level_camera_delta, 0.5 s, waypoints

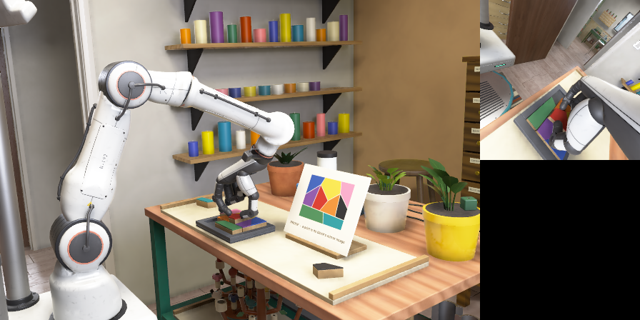R -29 432 1327, 0 100 -1, -78 1 62, 18, tips 24 39 154, 24 92 157, 9 64 89, -14 60 80, -31 60 72. Base. Camera 483, -1 20 98, 100 4 0

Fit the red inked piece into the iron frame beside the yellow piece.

R499507500500500500485t500506498i501493498m500500500r500500500l501500500 B500500500
